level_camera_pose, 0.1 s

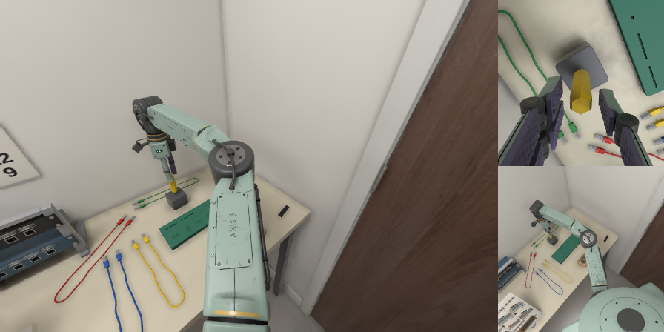R -301 418 555, 1 100 -2, 28 -2 -96, 36. Base. Camera 566, 0 57 82, 100 0 0
R425604389501600498528498404036 B500500500

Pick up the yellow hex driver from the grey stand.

R425610389501600498529498404036
